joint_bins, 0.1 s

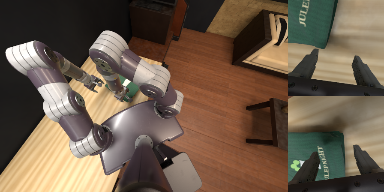R joints -45 35 14 126 114 -9 -105, 298 1 132, 12 -7 -99, -57 81 -13, 77. L joints 0 54 -11 119 27 15 7, 461 161 131, 9 -12 -99, -53 83 -15, 77. Torso joints 787. Base. Camera -7 -22 836, 32 -15 -94, -42 -91 0

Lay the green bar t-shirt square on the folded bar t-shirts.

138 108 157 118 104 131 138 208 129 127 128 129 125 128 129 209 128 128 128 128
